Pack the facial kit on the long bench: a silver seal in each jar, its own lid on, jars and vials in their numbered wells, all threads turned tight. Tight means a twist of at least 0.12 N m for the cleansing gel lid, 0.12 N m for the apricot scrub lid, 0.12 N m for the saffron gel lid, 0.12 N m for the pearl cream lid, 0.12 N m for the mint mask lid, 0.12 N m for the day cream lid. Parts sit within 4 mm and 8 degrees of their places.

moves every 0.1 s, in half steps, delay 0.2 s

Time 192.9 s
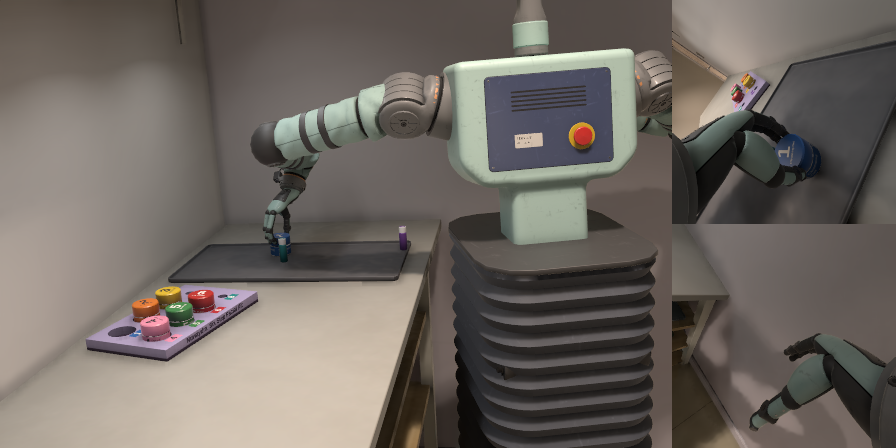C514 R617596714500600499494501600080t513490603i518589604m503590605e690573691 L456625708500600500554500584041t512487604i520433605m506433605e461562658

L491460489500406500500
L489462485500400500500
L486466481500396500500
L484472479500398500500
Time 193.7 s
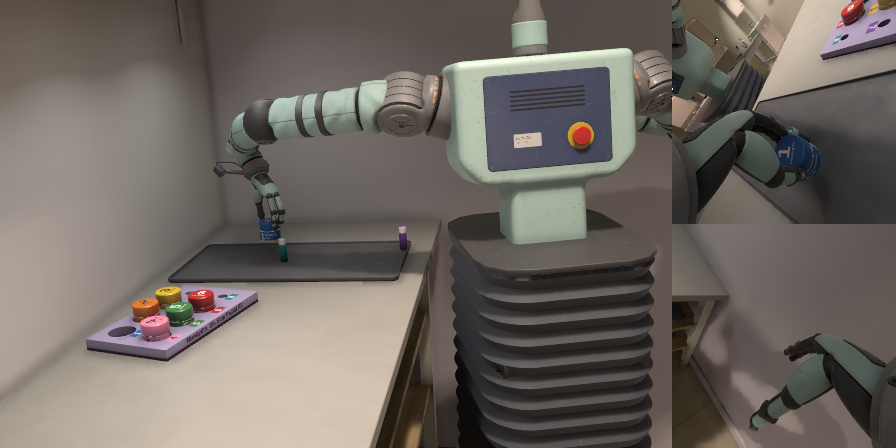C514 R617596714500600500494501600080t513490603i518589604m503590605e690573691 L450614703500600500430500571041t512487604i520433605m506433605e459550658

L484484477500398500500e481484421
L484486477502396500500e482468413
L484488477502398500500e488456411
Re498504498 L486490477500402500500e495448418
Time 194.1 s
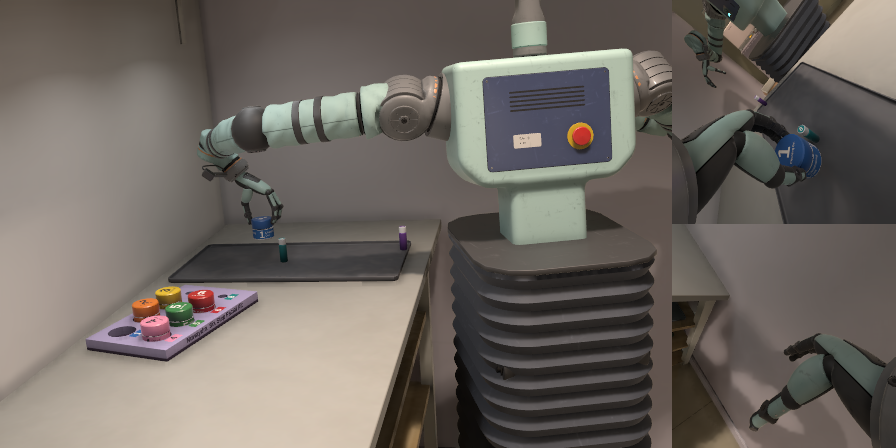C514 R617596714500600499494501600080t513490603i518589604m503590605e690573691 L446612699500600500400500506041t512487604i520433605m506433605e454551643

L488490479500408500500e501446426
L488494481500412500500e506456429
Re500496504 L490496481500416502500e507478425
L488494479500412502500e510500415
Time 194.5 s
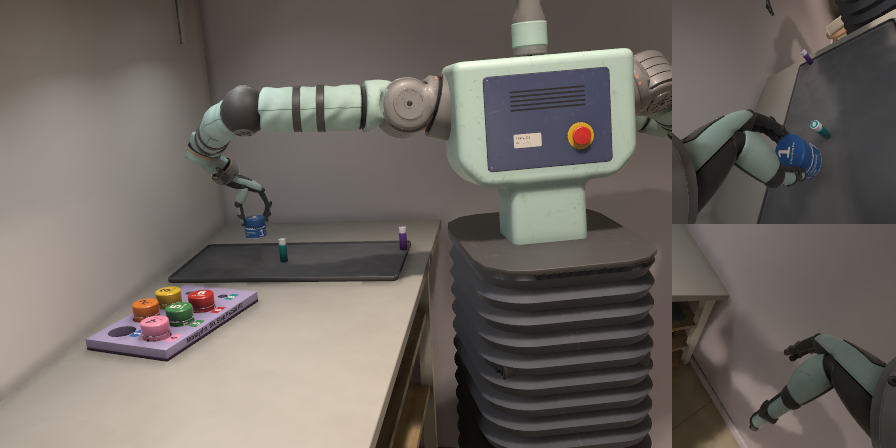C514 R617596714500600499494501600080t513490603i518589604m503590605e690574691 L442610695500600499423500437041t512487604i520433605m506433605e453540625

L484492475502402502500e514500414
L482490476502404502500e514482438
L486490479502414502500e513468463
L490492483500420500500e508474479
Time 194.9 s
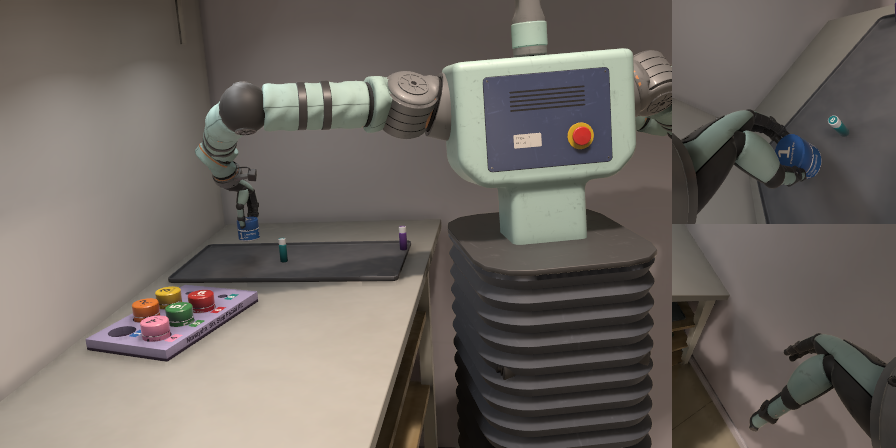C514 R617596714500600499494501600080t513490603i518589604m503590605e690573691 L439610690500600499483499401041t512487604i520433605m506433605e455537607

L490494483500422500500e506508475
L486496481502420500500e505548469
L480494478502414502500e505578471
L480494476500404502500e501572490
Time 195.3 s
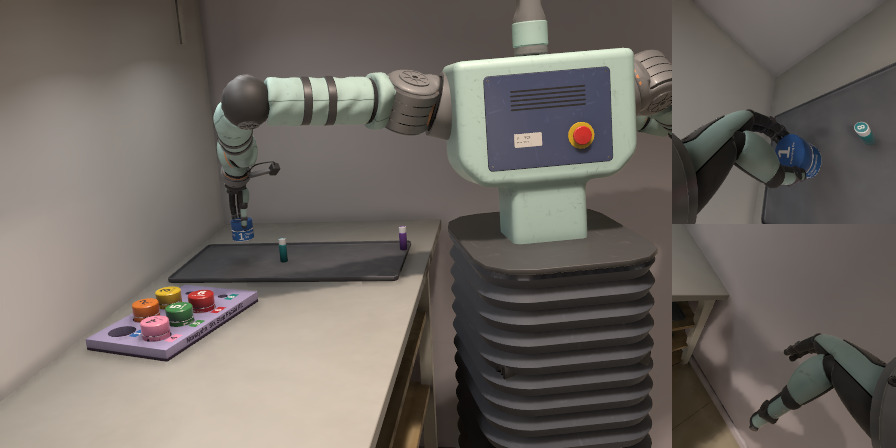C514 R617596715500600499494501600080t513490603i518589604m503590605e690573691 L436609686501600499543499410041t512487604i520433605m506433605e457534600

L480494474500396502500e492530521
L479494472500394502500
L477494466498396502500
L472494460498400500500
